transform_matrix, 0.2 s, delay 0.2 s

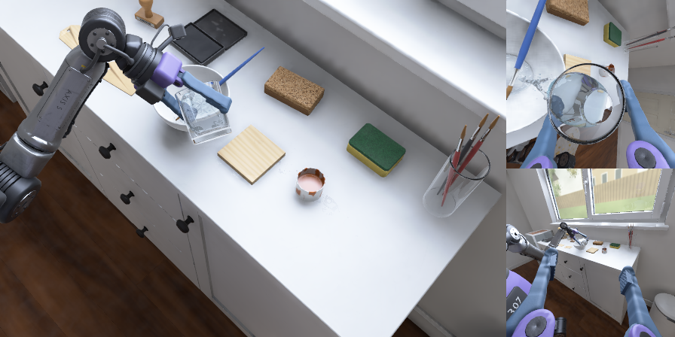R 426 -99 1117, 13 99 -7, 92 -15 -36, 100. L 422 589 926, 72 -21 -66, 62 -24 75, 85. Camera 473 62 1638, 3 50 -87, 100 -3 2
right matrix: 0.367 0.921 0.129 0.426 0.018 -0.146 0.989 -0.099 0.930 -0.360 -0.070 1.117; gripper: 0.100
left matrix: 0.318 0.618 0.719 0.422 0.947 -0.242 -0.210 0.589 0.045 0.748 -0.662 0.926; gripper: 0.085

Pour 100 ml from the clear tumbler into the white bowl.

right matrix: 0.366 0.921 0.129 0.426 0.018 -0.146 0.989 -0.099 0.930 -0.360 -0.070 1.117
left matrix: 0.317 0.599 0.735 0.421 0.948 -0.189 -0.255 0.591 -0.013 0.778 -0.628 0.928; gripper: 0.075
